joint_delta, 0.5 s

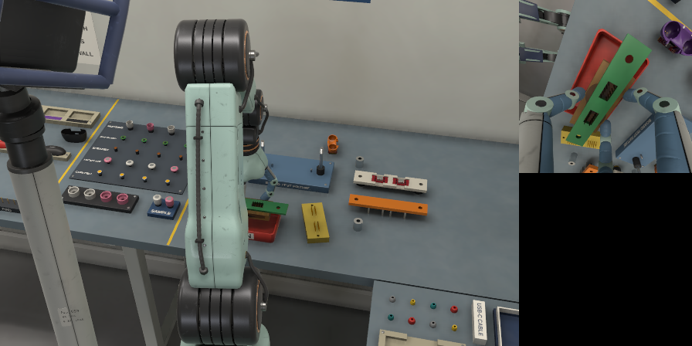R joints 11 12 120 3 38 7, 374 -77 64, -1 0 -100, 94 -34 -1, 60, tips 0 -41 147, 31 18 146, -32 19 146. Torso joints 192. Base. Camera -628 -8 1002, 76 -7 -65, -12 -99 -2

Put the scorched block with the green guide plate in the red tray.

R495530516502454501485t500508498i498495499m502495499 B500500500
